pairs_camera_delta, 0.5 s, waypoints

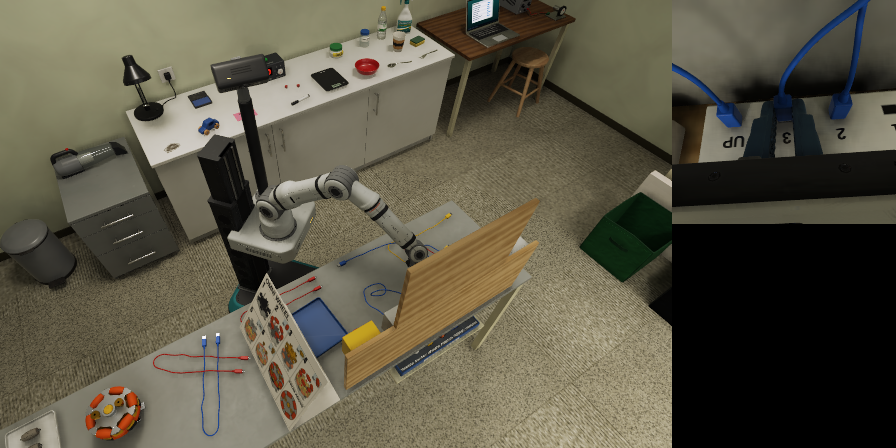R 358 298 1567, 30 89 34, 86 -41 31, 14. Base. Camera 1481, -1 -62 -78

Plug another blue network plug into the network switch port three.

position x=+5 y=+7 z=-6 rotation rx=-0.3 ry=+0.1 rz=-0.2 grip=-14
